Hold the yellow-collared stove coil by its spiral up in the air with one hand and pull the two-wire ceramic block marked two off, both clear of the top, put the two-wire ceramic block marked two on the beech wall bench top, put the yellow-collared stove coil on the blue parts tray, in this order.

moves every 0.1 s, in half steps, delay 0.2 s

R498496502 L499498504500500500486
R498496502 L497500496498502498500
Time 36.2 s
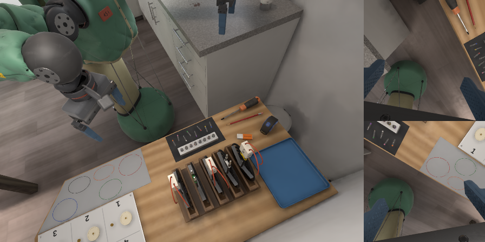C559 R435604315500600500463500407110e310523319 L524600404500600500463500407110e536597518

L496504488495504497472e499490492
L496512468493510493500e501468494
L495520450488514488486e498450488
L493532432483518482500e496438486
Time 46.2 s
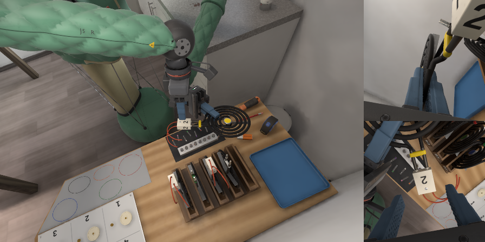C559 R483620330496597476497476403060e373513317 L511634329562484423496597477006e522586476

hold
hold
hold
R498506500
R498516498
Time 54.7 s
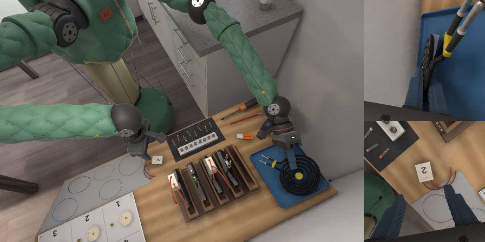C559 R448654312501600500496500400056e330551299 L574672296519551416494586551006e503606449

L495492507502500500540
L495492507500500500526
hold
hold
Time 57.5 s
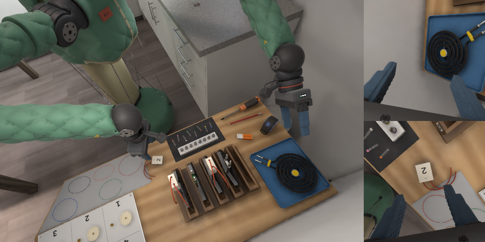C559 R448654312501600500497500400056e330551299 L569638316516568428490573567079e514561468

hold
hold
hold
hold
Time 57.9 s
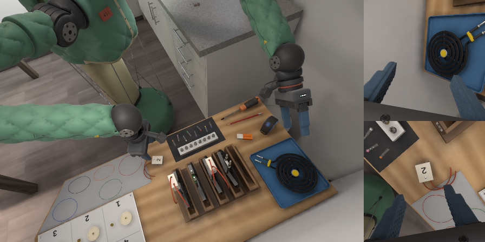C559 R448654312501600500496500400056e330552299 L569638315516568428490573567079e513561468

done
